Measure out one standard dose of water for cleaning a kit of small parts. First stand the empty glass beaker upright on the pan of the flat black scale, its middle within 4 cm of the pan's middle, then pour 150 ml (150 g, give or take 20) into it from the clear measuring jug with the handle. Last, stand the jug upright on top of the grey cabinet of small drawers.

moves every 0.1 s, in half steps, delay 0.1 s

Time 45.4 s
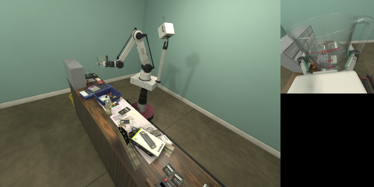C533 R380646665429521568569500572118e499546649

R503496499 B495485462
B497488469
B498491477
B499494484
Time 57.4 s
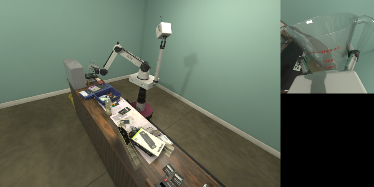C533 R331692725451510587540414533118e438596670

R502534501477500528500
R504530501474500529500
R505522504474500529500
R507512505474500529500
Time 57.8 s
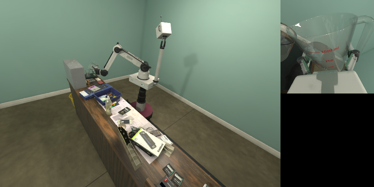C533 R331697725449514585553427544118e437598671

R508486507474500529500
R509458505476500530500
R507426505480500527500
R506410502483500522500
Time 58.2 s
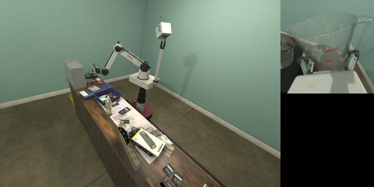C533 R332693726447517583564444553118e441591672

R502426501
R502456501
hold
hold
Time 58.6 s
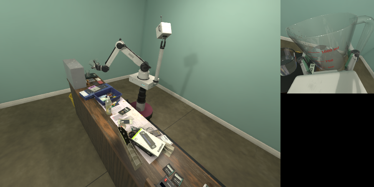C533 R333684726446518582567450555118e445584673

hold
hold
hold
R500492500496500505500
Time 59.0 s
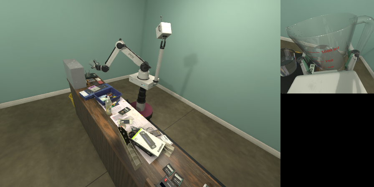C533 R333684726446518582567450555118e445584673

R498484499492500510500
R499472497485500518500
R499464497480498525500
R499454497474498529500
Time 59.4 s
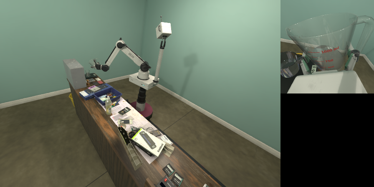C533 R332680726444519581571460558118e447581673

R497446497473500533500
R494436493470500536500
R492426486470500536500
R491406473473498533500
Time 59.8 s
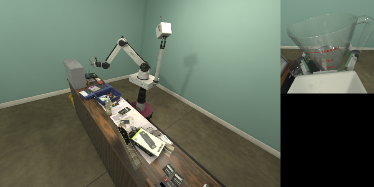C533 R331672725441521578575481563118e452576673

R487386459480498527500
R483376447487496519500
R480372439
R478374434498496506500
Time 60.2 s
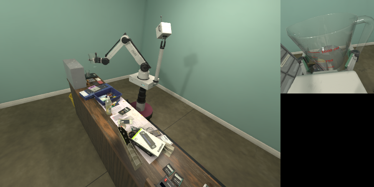C533 R329652718436522574576500565118e464563670

R473378428499496502500
R467388417499494502500
R456404407
R443430396502496501500
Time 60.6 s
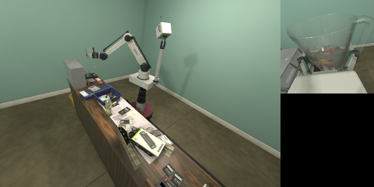C533 R325635707435522573574501567118e470558667

R433454388502496501500
R424476382502496501500
R420490381
R419498380502496501500
